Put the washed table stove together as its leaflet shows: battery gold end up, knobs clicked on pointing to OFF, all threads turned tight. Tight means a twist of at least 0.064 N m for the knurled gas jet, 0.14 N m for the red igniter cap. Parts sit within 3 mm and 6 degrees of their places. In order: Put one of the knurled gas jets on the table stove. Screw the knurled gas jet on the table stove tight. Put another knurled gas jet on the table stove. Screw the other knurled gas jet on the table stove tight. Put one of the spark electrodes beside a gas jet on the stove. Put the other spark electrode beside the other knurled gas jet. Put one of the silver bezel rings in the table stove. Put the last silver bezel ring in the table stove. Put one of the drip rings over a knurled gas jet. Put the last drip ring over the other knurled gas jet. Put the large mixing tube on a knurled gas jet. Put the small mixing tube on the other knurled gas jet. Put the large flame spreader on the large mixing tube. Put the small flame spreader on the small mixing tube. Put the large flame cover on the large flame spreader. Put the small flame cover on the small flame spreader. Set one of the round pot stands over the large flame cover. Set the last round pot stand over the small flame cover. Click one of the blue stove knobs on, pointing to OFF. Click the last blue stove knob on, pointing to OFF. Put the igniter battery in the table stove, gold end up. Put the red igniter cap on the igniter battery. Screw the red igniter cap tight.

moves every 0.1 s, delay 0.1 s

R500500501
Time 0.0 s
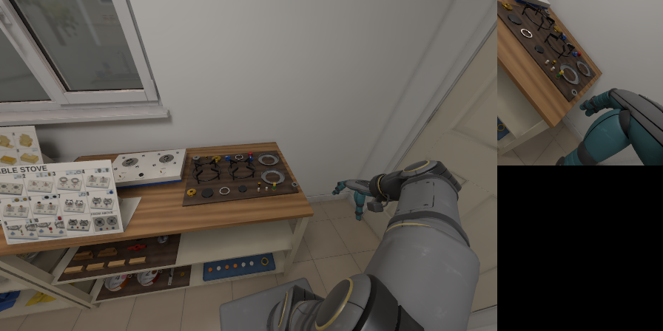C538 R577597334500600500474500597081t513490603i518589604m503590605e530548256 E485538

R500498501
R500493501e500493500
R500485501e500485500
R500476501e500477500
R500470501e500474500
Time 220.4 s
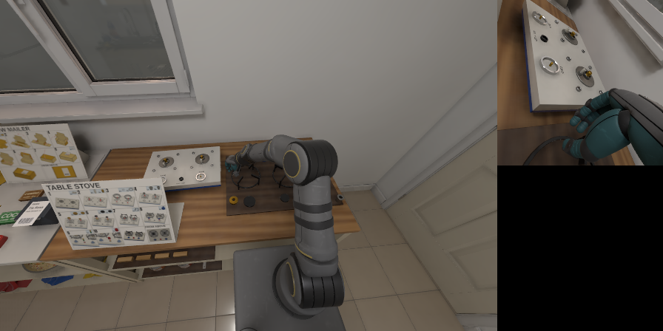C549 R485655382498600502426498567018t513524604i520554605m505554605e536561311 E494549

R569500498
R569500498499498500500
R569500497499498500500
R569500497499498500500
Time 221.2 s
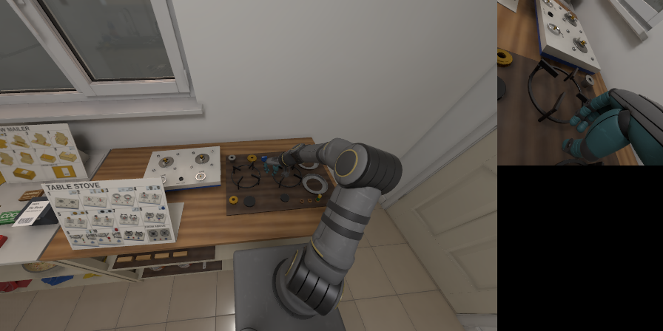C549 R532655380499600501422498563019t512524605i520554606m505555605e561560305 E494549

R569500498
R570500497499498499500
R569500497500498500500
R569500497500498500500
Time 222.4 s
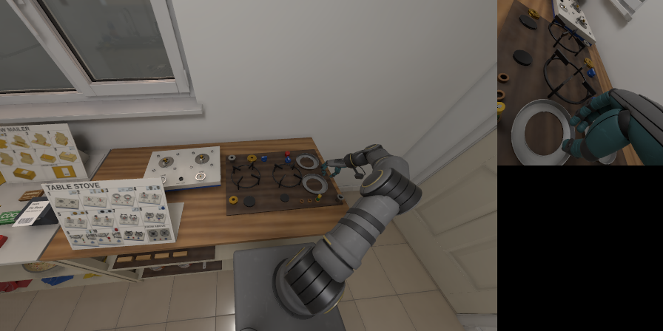C549 R599656378499600500418499557019t512524605i520554606m505555605e584581305 E494549

R511518500
R503510500
hold
R500501500
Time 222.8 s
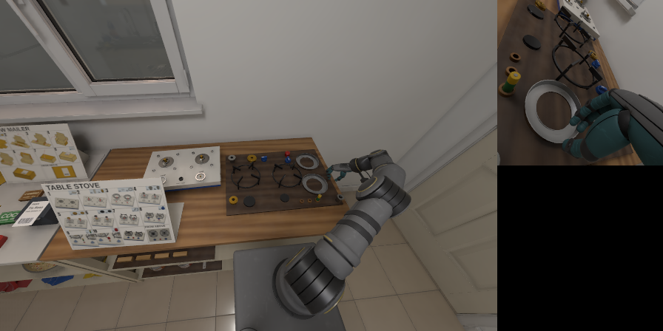C549 R608663377500600500417500556019t512524605i520554606m505555605e587590307 E494549

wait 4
R499500500
R498500501
hold
hold
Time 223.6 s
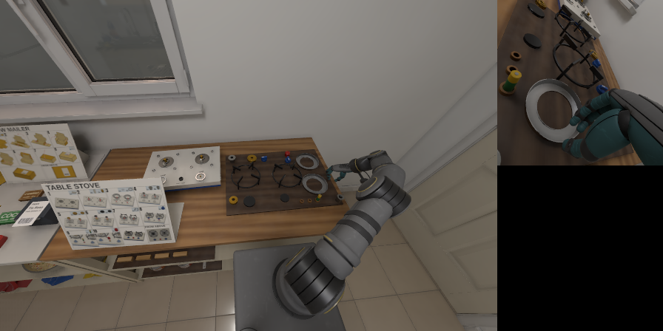C549 R608664377500600500417500556019t512524605i520554606m505555605e587589307 E494549

R500499500
hold
R500500499
R497505496
R494512492
R491523487
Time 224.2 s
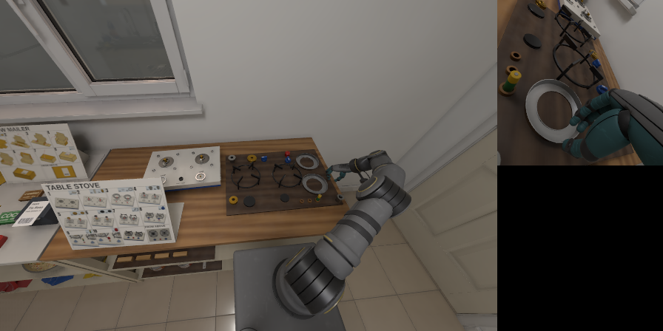C549 R608664377500600500417500556019t512524605i520554606m505555605e587589307 E494549

R490532485
R492534488
R495529494
R499521498
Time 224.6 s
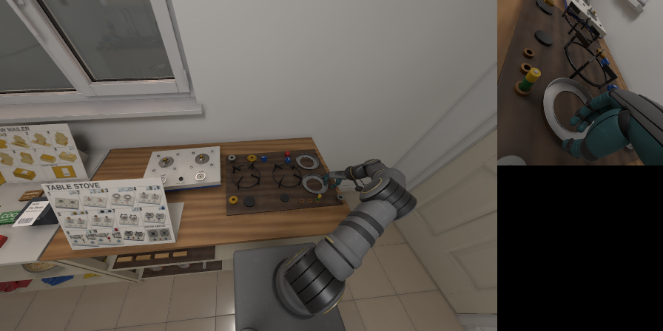C549 R605672373500600500417500556019t512524605i520554606m505555605e588589305 E494549

R500515500
R500509500
hold
hold
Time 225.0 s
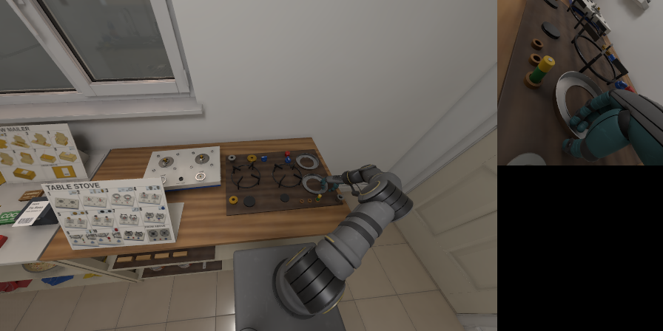C549 R604679372500600500417500556019t512524605i520554605m505555605e589592306 E494549

Rt500504500i500497500m500498500
Rt500506500i500495500m500496500
Rt500506500m500496500
Rt500506500i500494500m500495500
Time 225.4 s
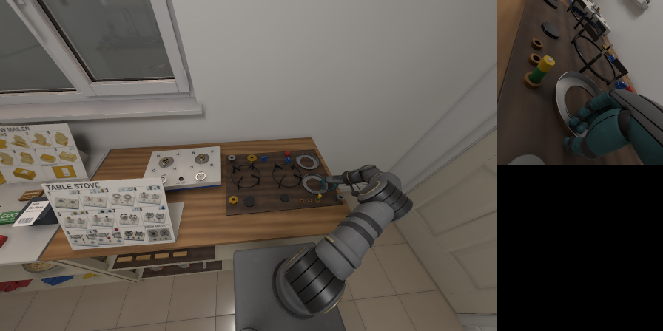C549 R604679373500600500417500556013t513527605i520552606m505553605e589592306 E494549

Rt500505500i500494500m500495501
Rt500505499i500494499m500495500
Rt500501500i500493499m500495500
Rm500494499
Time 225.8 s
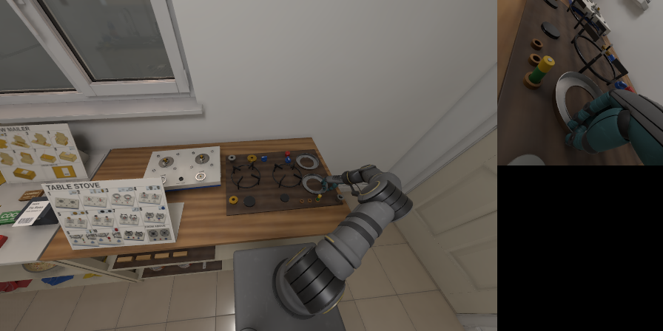C549 R604679372500600500417500556002t513532605i520546606m505547605e589592306 E494549

Rt501507498i499497499m500498499
Rt501514495i499496498m499496497
Rt502519492i498494497m499495496
Rt502517493
Rm500494497
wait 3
R500489500
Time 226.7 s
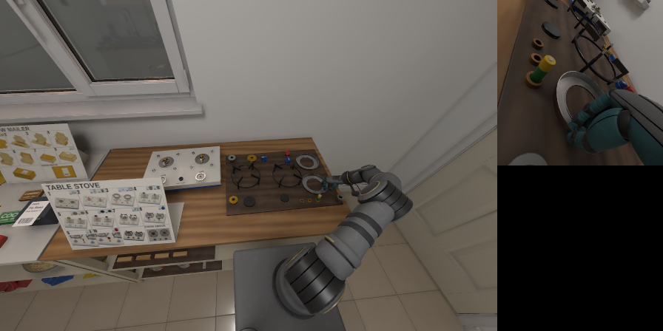C549 R604680372500600500417500556000t512534604i519543605m506545604e589592306 E494549

R500476500
R500456500e492471496
R500442500
R500433501
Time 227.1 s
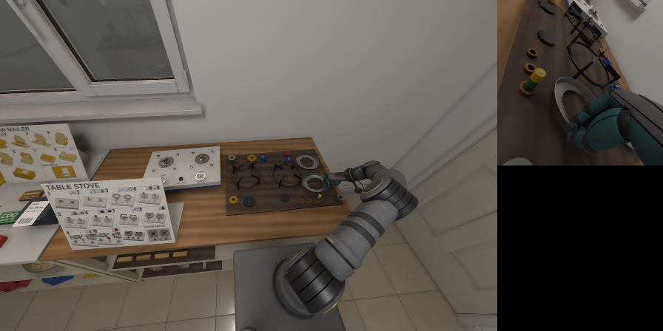C549 R604671372500600500417500556000t512535604i520544605m506545605e588588305 E494549

R499430501
R496431502t502513495i498491496m499491495
R490435505500501501500
R474453515500507501500
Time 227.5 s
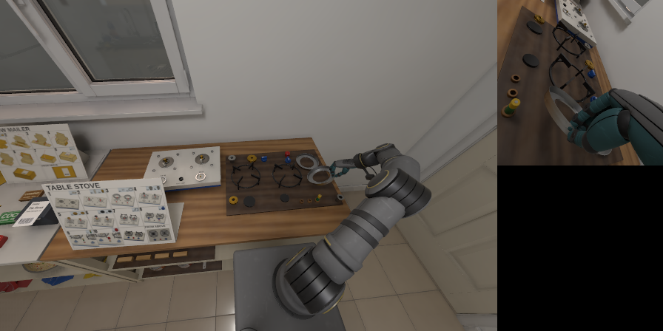C549 R604648372501600500417500556000t512535604i520545605m506547606e583576302 E494549

R458472525500512501500
R445489532500516500500
R441496534500517500500
R440499534500518500500
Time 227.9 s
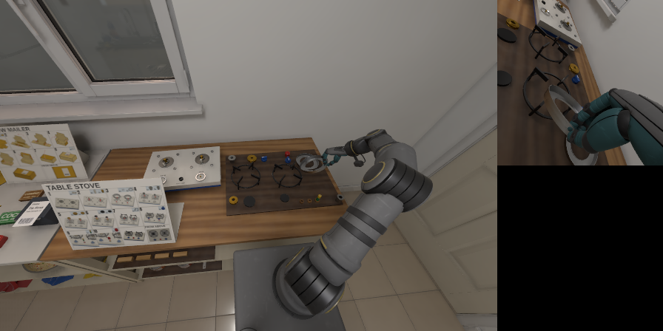C549 R590638381500600500426500567000t512535604i520545605m506547605e576567301 E494549

R440499535500517501500
R439499535500517500500
R439499535501517500500
R439499535501517500500
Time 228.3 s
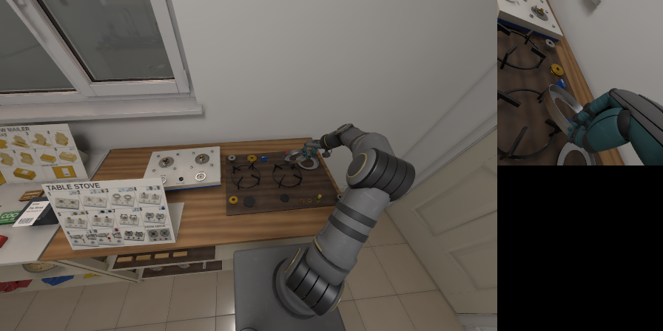C549 R570638392500600499441501580000t512535604i520545605m506547605e567562304 E494549

R441499534501517500500
R442499533501517500500
R446499531501516500500
R457499525501512500500
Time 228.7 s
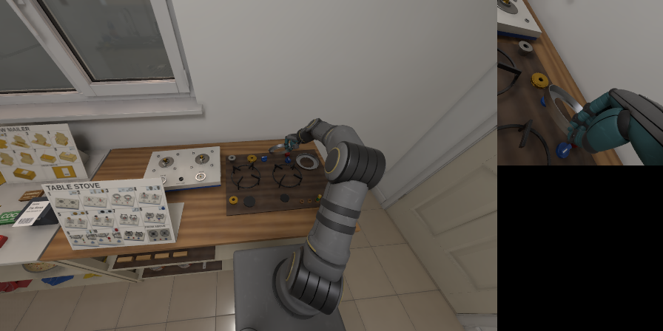C549 R550638404500600499458500591000t512535604i520545605m506547605e556561309 E494549

R470499518501508500500m498490494
R485499510501505500500
hold
R499499501
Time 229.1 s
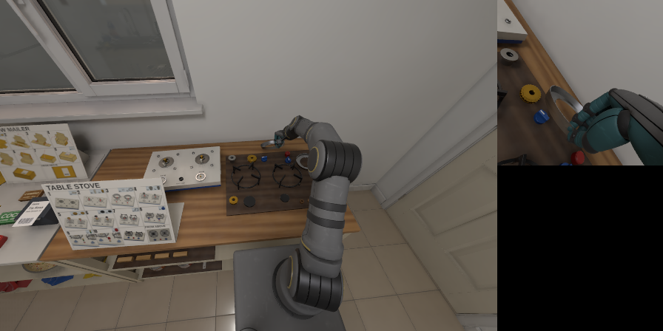C549 R540638409500600500467500594000t512535604i520545605m504546605e548563313 E494549

hold
hold
hold
hold
R502499499
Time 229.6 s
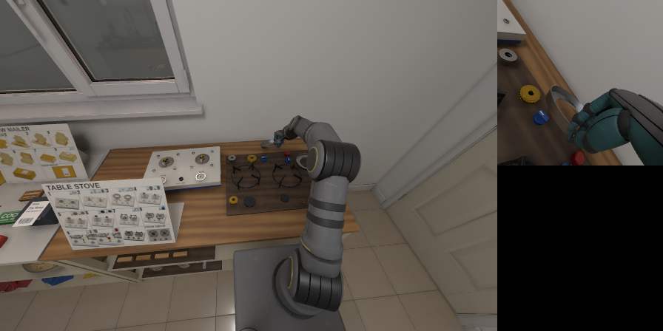C549 R539638410500600500467500595000t512535604i520545605m504546605e547563313 E494549

hold
hold
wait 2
B500501500
B500506500
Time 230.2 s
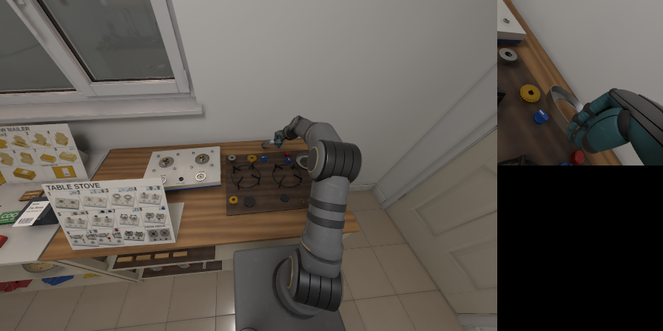C549 R540638409500600500467500595000t512535604i520545605m504546605e547563313 E494549

B500514500
B500523500
B500531500
B500538500
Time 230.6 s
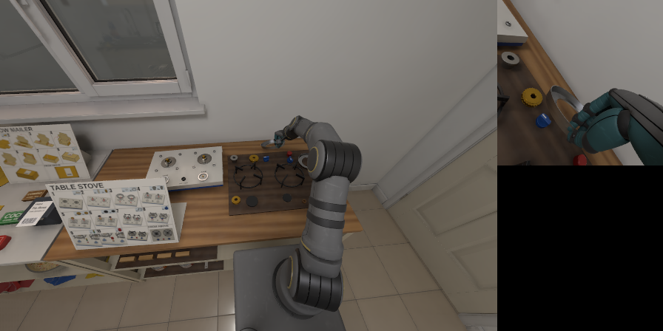C549 R539638409500600500467500595000t512535604i520545605m504546605e547563313 E494549

Rt501512495 B500545500
B500552499
B500558499
B500563500
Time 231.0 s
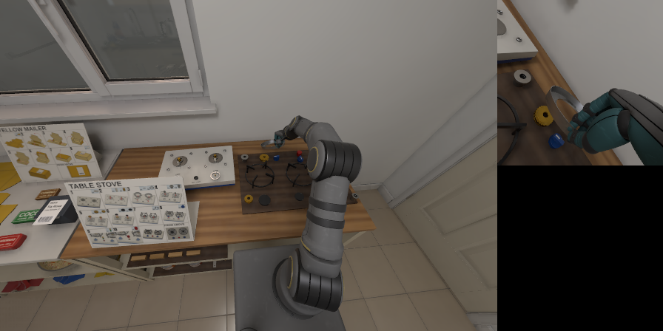C549 R539638409500600500467500595000t512535604i520545605m504546605e547563313 E494549

B500567500
B500571500
B501574499
B501577500
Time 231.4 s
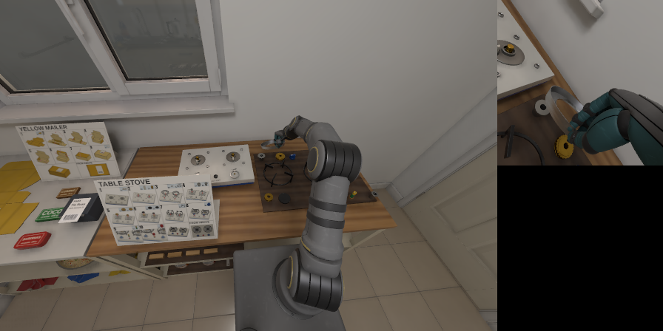C549 R540638409500600500467500595000t512535604i520544605m504546605e547563313 E494549

B500578500
B500579500
B500578499
B500577499
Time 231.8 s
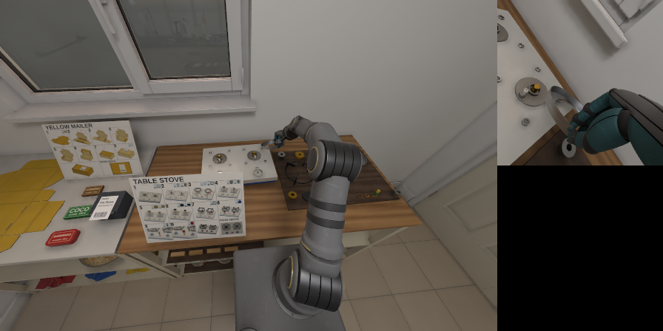C549 R540638409500600500467500595000t512535604i520544605m504546605e547563313 E494549

B500575499
B500572500
B500569500
B500564500
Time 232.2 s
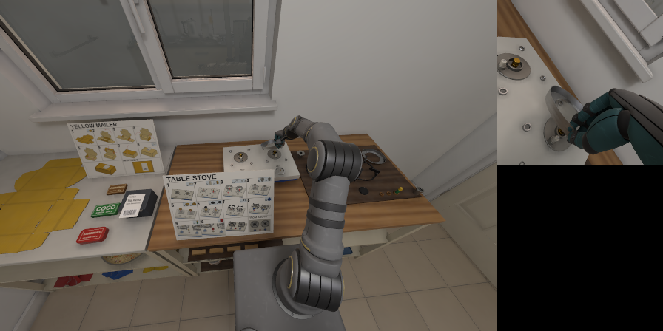C549 R540638409500600500467500595000t512535604i520544605m504546605e548563313 E494549

B500559499
B500553500
B500547500
B500539500
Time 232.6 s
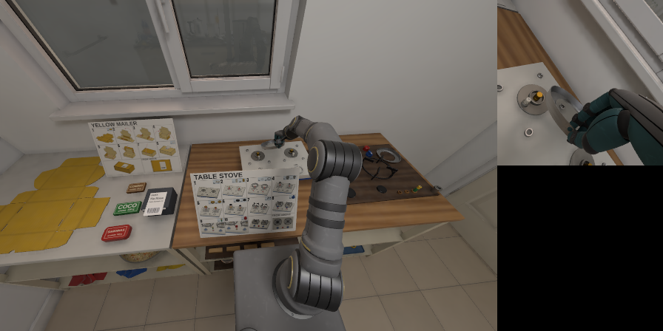C549 R540638409500600500467500595000t512535604i520544605m504546605e548563313 E494549

B500532500
B500524500
B500517500
B500508500
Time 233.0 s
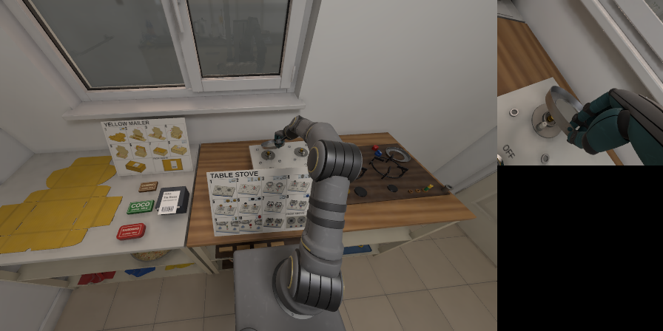C549 R540638409500600500467500595000t512535604i520544605m504546605e547563313 E494549

hold
hold
hold
hold
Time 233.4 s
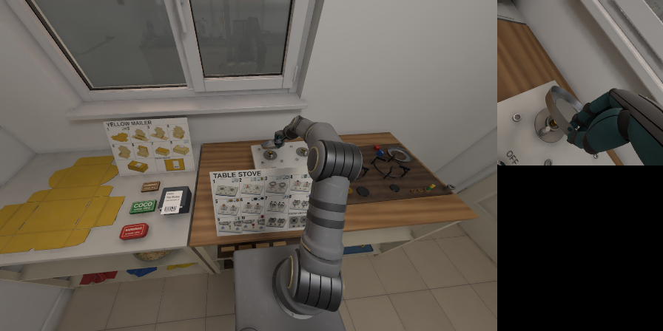C549 R540638409500600500467500595000t512535604i520544605m504546605e547563313 E494549

Rt501512496i498490496
hold
hold
R499511500
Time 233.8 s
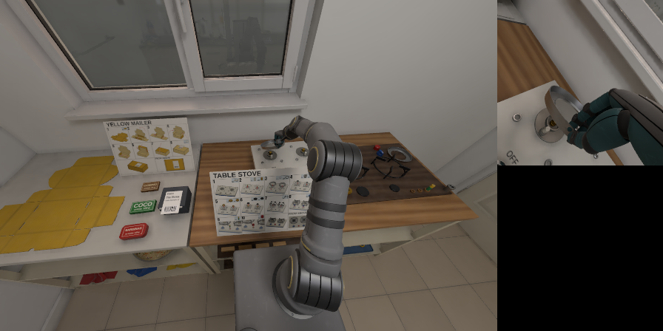C549 R540638409500600500467500595000t512534604i520544605m504546605e547563313 E494549

R498522500
R499529500
R500526500
R500516500
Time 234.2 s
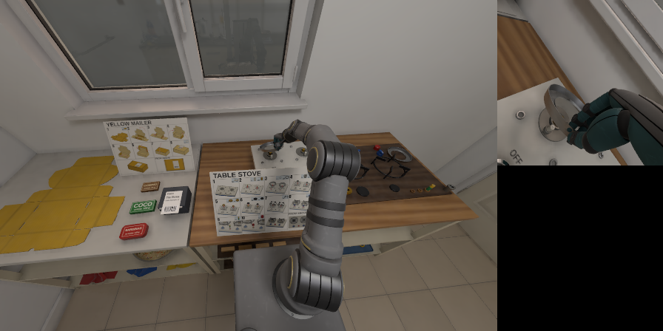C549 R539644409500600500467500595000t511534604i520543605m504546605e548564314 E494549

hold
hold
hold
R500505505
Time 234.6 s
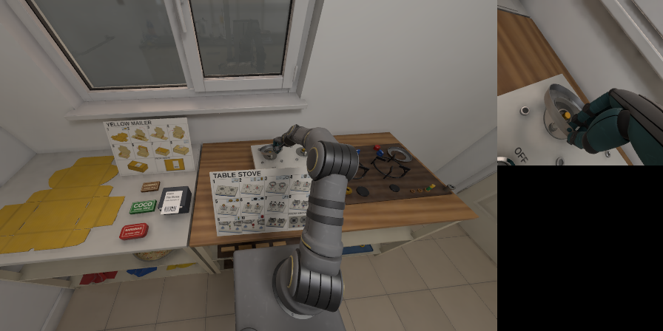C549 R539648409500600500467500595000t511534604i520543605m504546605e549566316 E494549

R499512510
R499517511
R499518508
R500517503
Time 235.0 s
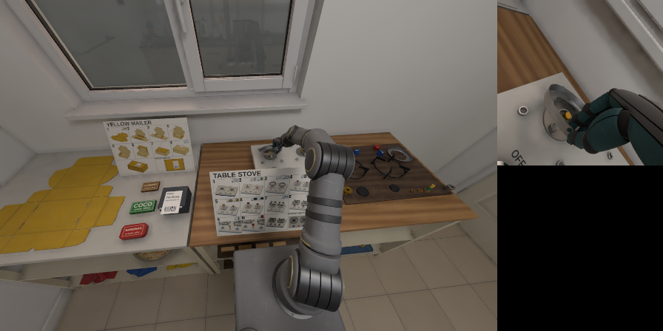C549 R539651412500600500467500595000t511534604i520543605m504546605e549569318 E494549

R501518499
R501518498
R501518497
R501517498
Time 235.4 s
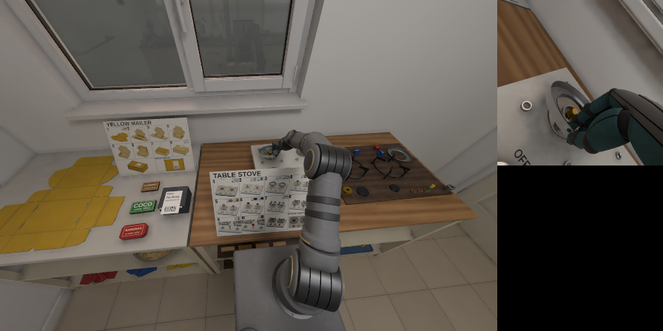C549 R539658412500600500467500595000t511534604i520543605m504545605e550572320 E494549

R502517497
R502514497t502514495
R502510497
R501507496
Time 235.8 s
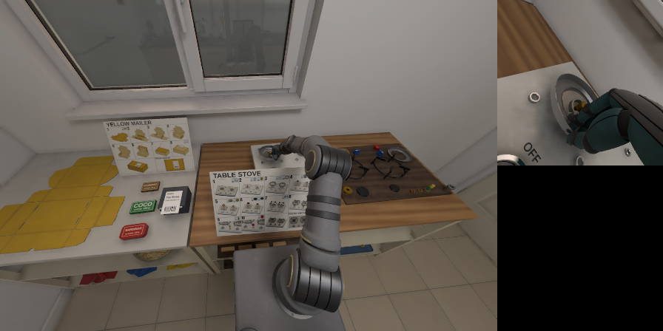C549 R539663412500600500467499595000t511533604i520542605m504545604e551574321 E494549

R502506496
R502506496t503516494i498494497m501493497
R501505498
R501505499
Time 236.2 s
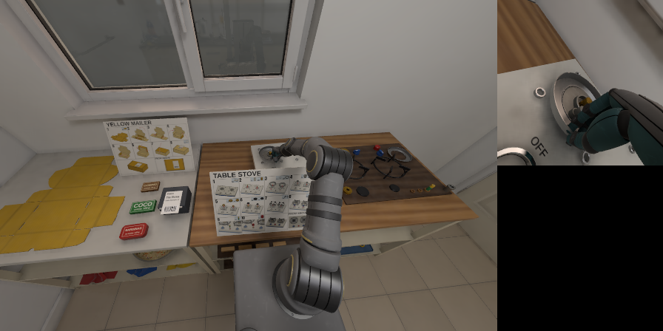C549 R540665410500600500467499595000t511533605i519542604m504544604e552575321 E494549

R500504500
hold
Rt502515494m499494497
R500500500
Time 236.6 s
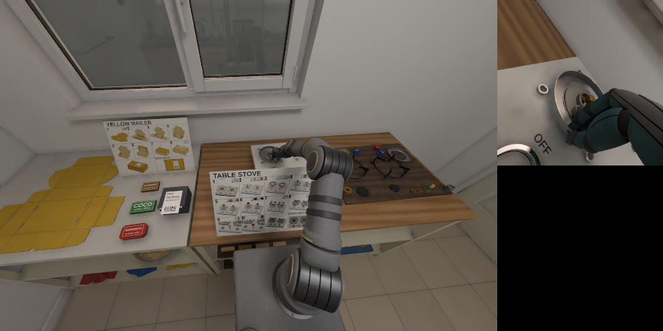C549 R540667410500600500467500595000t512533605i519542604m506544604e553576322 E494549

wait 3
Rt501511496i499495498m499495498
Rt500504499i500498499m500498499
Rt500499500i500501500m500501500
Rt500499500i500501500m500501500
Rt500498500i500502500m500502500
Rt500498500i500502500m500502500
Rt500494500i500506500m500506500
Ri500508500m500506500
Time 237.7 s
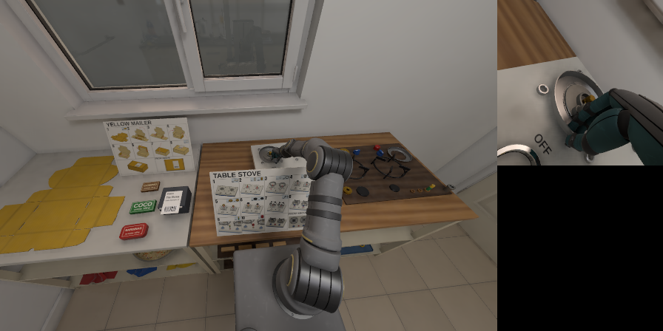C549 R540667410500600500467499595004t512530605i519545605m506547605e553576322 E494549

Rt501496500i501507501
Rm500503501
Ri501503501
hold
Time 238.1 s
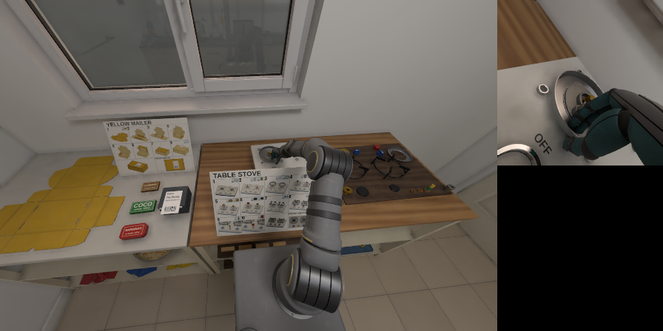C549 R540667410500600501467499595014t512526605i520552605m506553605e553576322 E494549

R500498501i500503500
R500488501
R501475502500501500500t500498500i500504500m500501500
R507464507500504500500
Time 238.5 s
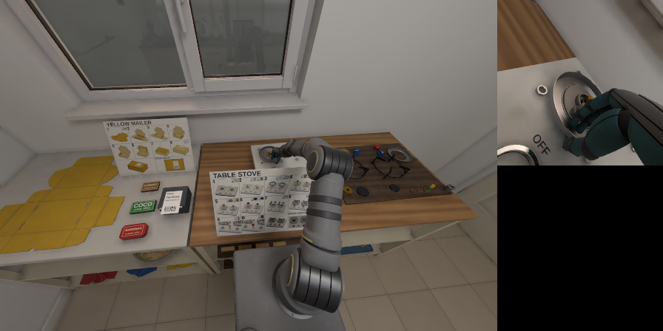C549 R540665410500600501467499595016t512525605i520554605m506553606e552575322 E494549

R515461515499507500500i500501500
R527471527499513500500i500499500
R534485536499516500500
R532496534500516500500
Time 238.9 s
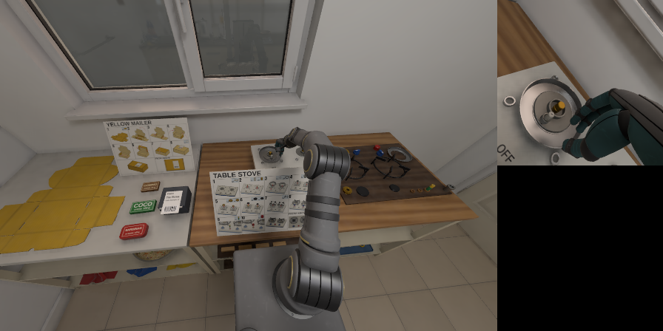C549 R544654415500600500474500597019t512524605i520556605m506554606e549572321 E494549

R524500526500512499500
R513500514501507499500
hold
hold
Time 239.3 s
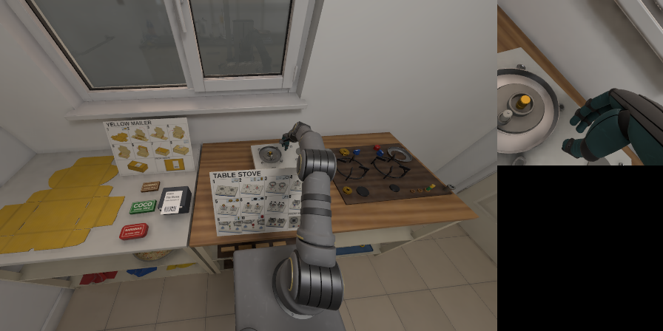C549 R553654424500600500490500599018t512524605i520555605m506554606e547581325 E494549

hold
hold
B500497500
B499492500
B498485500
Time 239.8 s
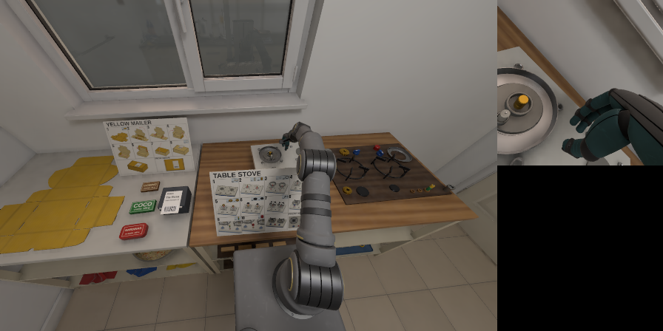C549 R553654425500600500490500600018t512524605i520555605m506554606e548581326 E494549

B497478500
B497472500
B496466500
B496460500
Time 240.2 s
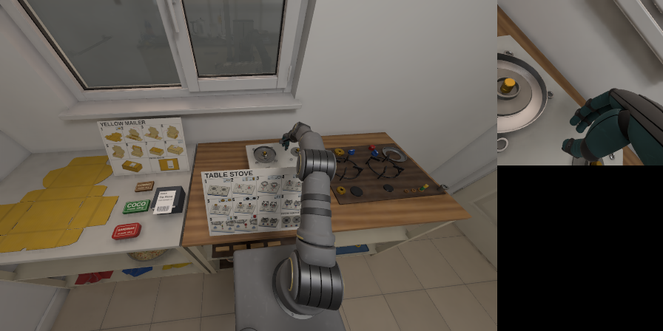C549 R553654425500600500490500600018t512524605i520555605m506554606e548581326 E494549

B495454500
B494448501
B493443501
B493439500
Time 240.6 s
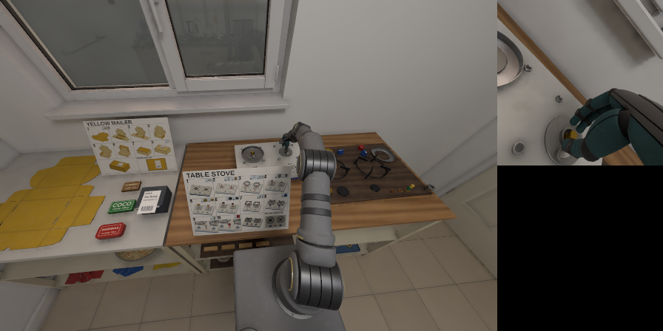C549 R553654425500600500490500600018t512524605i520555605m506554606e545581326 E494549

B493435500
B493432500
B492428501
B491426500
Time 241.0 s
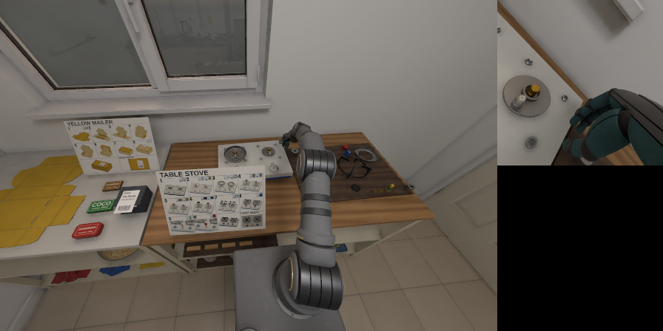C549 R553654425500600500490500600018t512524605i520555605m506554606e544581326 E494549

B491423501
B491422500
B491420501
B491420500
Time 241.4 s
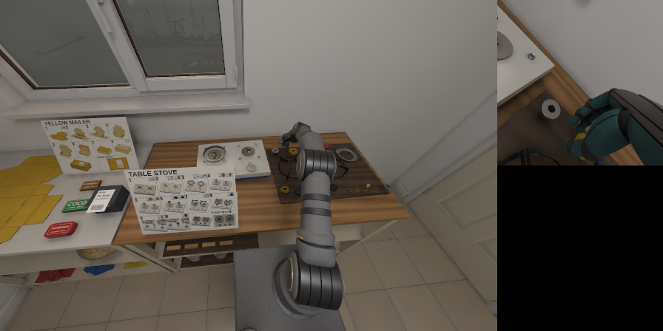C549 R553654425500600500490500600018t512524605i520555605m506554606e543581326 E494549

B491420500
B491421500
B491422501
B492423501
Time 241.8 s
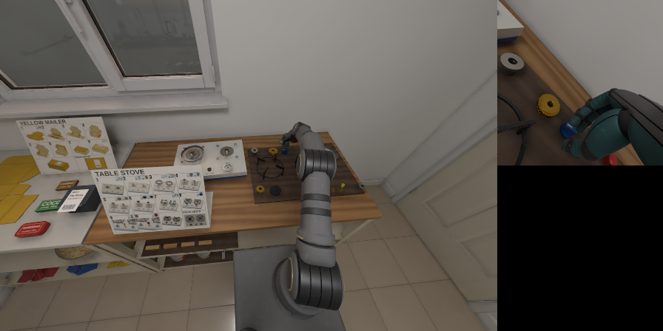C549 R553654425500600500490500600018t512524605i520555605m506554606e547581326 E494549

B492425500
B492428500
B492432500
B493436501
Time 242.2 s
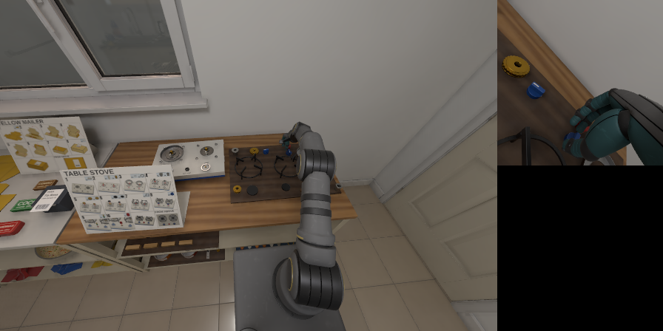C549 R553654425500600500490500600018t512524605i520555605m506554606e543581326 E494549

B493440501
B494444500
B494449500
B495454500
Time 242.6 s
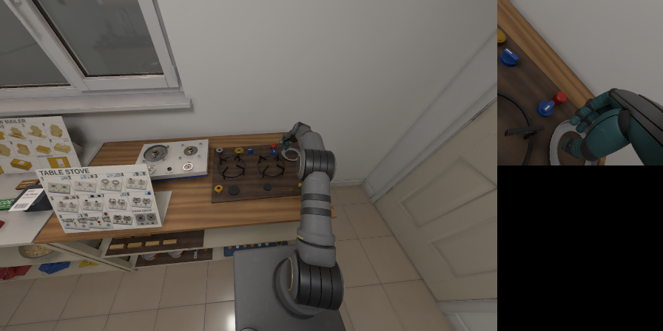C549 R553654425500600500490500600018t512524605i520555605m506554606e544581326 E494549

B495460500
B496466500
B497473500
B498479500
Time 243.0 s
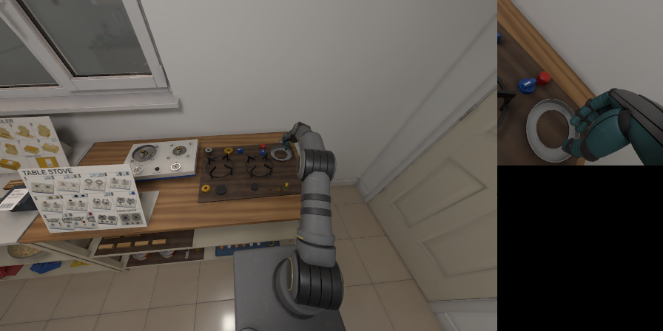C549 R553654425500600500490500600018t512524605i520555605m506554606e545581326 E494549

B498485500
B499492500
hold
hold
